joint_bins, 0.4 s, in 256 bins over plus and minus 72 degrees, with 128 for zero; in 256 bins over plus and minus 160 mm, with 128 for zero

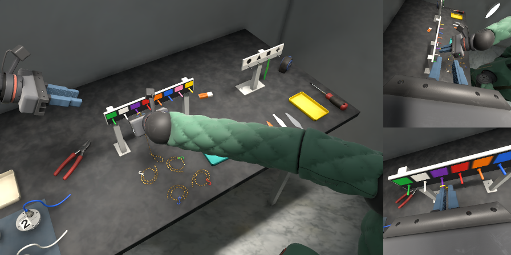R joints 162 -12 -104 91 -65 35 64, 448 520 187, 54 60 -59, 74 -67 0, 7. L joints 51 133 -16 95 -13 87 -41, 318 620 365, 58 -58 -57, -71 -71 0, 26. Torso joints 176. Camera -78 190 845, 62 19 -76, 29 -96 0

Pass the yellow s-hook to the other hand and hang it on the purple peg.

124 128 130 127 123 131 130 11 128 128 128 128 128 128 128 61 128
